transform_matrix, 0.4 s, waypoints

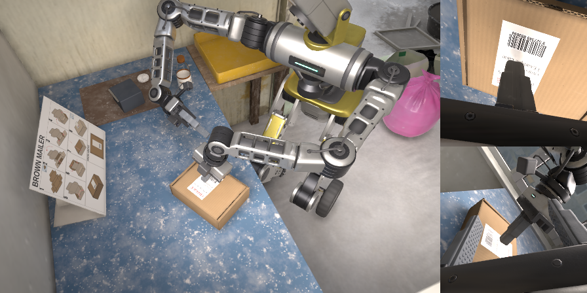R 400 -191 171, 17 99 -5, 41 -3 91, 80. L 494 -106 88, 12 -26 -96, 8 96 -26, 0. Base. Camera 887 305 975, -46 -40 -79, -60 80 -5
right matrix: -0.899 0.406 0.166 0.400 0.170 -0.026 0.985 -0.191 0.404 0.914 -0.045 0.171; gripper: 0.080
left matrix: -0.990 0.082 0.115 0.494 0.049 0.963 -0.264 -0.106 -0.133 -0.256 -0.957 0.088; gripper: 0.000
base: 0.000 0.000 0.000

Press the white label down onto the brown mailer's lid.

right matrix: -0.899 0.406 0.165 0.400 0.169 -0.026 0.985 -0.190 0.405 0.913 -0.046 0.171
left matrix: -0.990 0.081 0.114 0.479 0.049 0.963 -0.264 -0.104 -0.131 -0.256 -0.958 0.068
